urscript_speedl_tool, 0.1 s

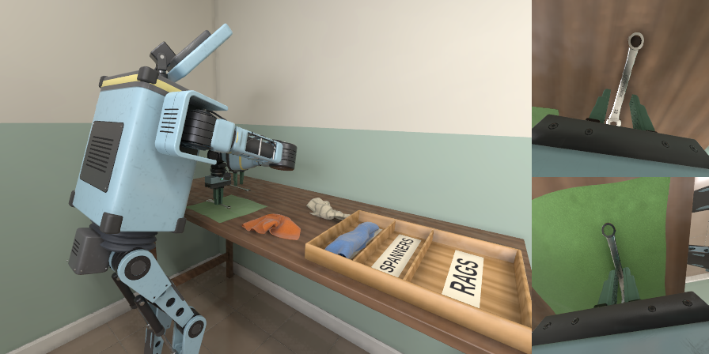R -204 368 1098, -1 100 0, -65 -1 -76, 12. L -151 373 1461, -1 100 0, 66 1 75, 35. Base. Camera 1246, 0 22 97, 100 -2 0

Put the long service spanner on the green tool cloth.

speedl(in_tool([0.005, -0.004, 0.045, 0.00, 0.00, 0.00]), a=5) # right
rq_move(255) # right
speedl(in_tool([0.001, 0.006, 0.047, 0.00, 0.00, 0.00]), a=5) # left
rq_move(174) # left
set_base([0.000, 0.000, 0.00])
